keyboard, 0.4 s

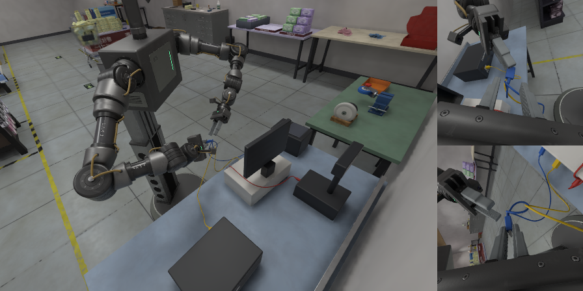R -102 616 709, 27 46 85, 20 83 -51, 11. L -64 602 766, -42 49 -76, -55 53 64, 36. Base. Camera 871, -4 67 74, 100 6 0

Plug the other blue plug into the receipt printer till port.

R> f40 x11 L> f40 w1
